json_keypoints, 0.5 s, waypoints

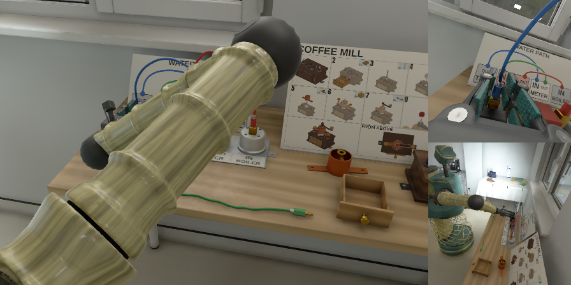R 825 -173 87, 99 -15 -6, -15 -99 0, 22. Camera -114 -459 619, 83 6 -55, 8 -100 1
{"arm": {"points": [706.1, -155.2, 93.7, 827.6, -152.2, 86.7, 821.5, -193.3, 86.7]}}

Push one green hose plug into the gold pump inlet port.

{"arm": {"points": [690.6, -152.5, 95.8, 812.7, -146.0, 89.2, 805.6, -193.7, 89.2]}}
